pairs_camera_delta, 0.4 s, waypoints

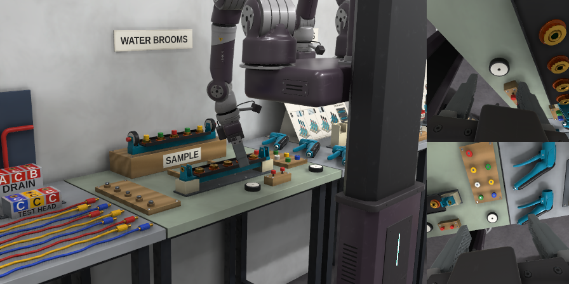R 308 -195 1817, 0 97 22, 73 -15 67, 94. L 85 50 1539, 30 91 27, -7 -26 96, 65. Base. Camera 1298, 0 -97 -23

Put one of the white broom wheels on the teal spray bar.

R: position x=+0 y=+0 z=+1 rotation rx=+0.0 ry=+0.0 rz=-0.1 | L: position x=+30 y=+20 z=+8 rotation rx=+6.0 ry=-18.7 rz=-28.8 | base forward=+0 left=+0 turn_left=+0.0
